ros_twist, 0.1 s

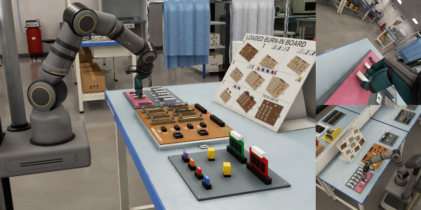R 410 226 825, 0 0 -100, -1 100 0, 10, tips 13 28 104, 17 51 105, 3 51 105. Base. Camera 119 -1230 1185, 24 94 -26, 97 -25 -3

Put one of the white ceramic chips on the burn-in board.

twist: {linear: {x: 0.034, y: -0.138, z: 0.154}, angular: {x: 0.00, y: 0.00, z: 0.00}}
gripper: {position: 0.000}
thumb: {thumb_x: -0.007, thumb_y: 0.009, thumb_z: 0.003}
index: {index_x: 0.000, index_y: 0.000, index_z: 0.000}
middle: {middle_x: 0.000, middle_y: 0.000, middle_z: 0.000}
cmd_vel: {linear: {x: 0.000, y: 0.000}, angular: {z: 0.00}}
